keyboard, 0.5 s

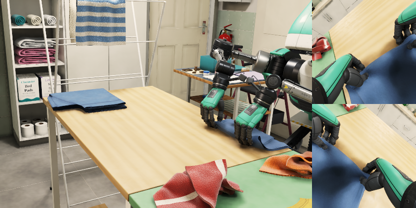R 256 460 1278, 24 97 2, -78 21 -59, 5, tips 18 42 121, 21 63 126, 4 61 125, -13 57 122, -27 58 109. L 330 460 1129, 16 97 19, 90 -22 38, 2, tips 18 -42 122, 18 -60 125, 4 -58 125, -12 -55 123, -27 -55 110. Base. Camera 478, 1 29 96, 100 -3 0

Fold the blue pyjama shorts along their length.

R> r1 x5 thumb 0 1 0 index 0 -1 0 middle 0 -1 0 ring 0 -1 0 little 0 -1 0 L> x2 thumb 1 -2 -1 middle 0 1 -1 ring 0 1 0
